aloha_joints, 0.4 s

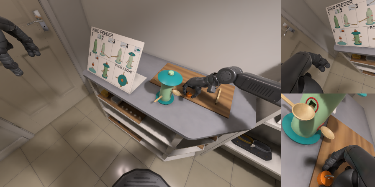R joints 91 58 -95 88 100 -44 -22, 567 -269 23, 0 0 -100, 69 72 0, 28, tips 15 24 125, 24 67 125, 6 67 125, -10 40 67, -22 40 60. L joints 154 71 -103 119 92 -98 59, 398 329 343, 0 0 -100, -97 -25 0, 80, tips 15 1 125, 23 -95 126, 7 -95 125, -10 -40 66, -21 -39 60. Torso joints 205. Base. Camera 142 3 507, 66 2 -75, 3 -100 0
[2.682, 1.234, -1.804, 2.077, 1.610, -1.714, 1.027, 0.84, 0.015, 0.001, 0.125, 0.023, -0.095, 0.126, 0.007, -0.095, 0.125, -0.010, -0.040, 0.066, -0.021, -0.039, 0.060, 1.596, 1.005, -1.665, 1.537, 1.741, -0.770, -0.376, 0.29, 0.015, 0.024, 0.125, 0.024, 0.067, 0.125, 0.006, 0.067, 0.125, -0.010, 0.040, 0.067, -0.022, 0.040, 0.060, 0.205, 0.000, 0.000, 0.000]

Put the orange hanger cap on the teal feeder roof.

[2.682, 1.234, -1.804, 2.076, 1.610, -1.714, 1.027, 0.89, 0.015, 0.003, 0.125, 0.023, -0.097, 0.126, 0.007, -0.097, 0.126, -0.010, -0.041, 0.065, -0.021, -0.039, 0.060, 1.596, 1.005, -1.665, 1.536, 1.741, -0.769, -0.376, 0.11, 0.016, 0.033, 0.122, 0.023, 0.062, 0.124, 0.006, 0.063, 0.125, -0.010, 0.040, 0.065, -0.021, 0.040, 0.059, 0.205, 0.000, 0.000, 0.000]
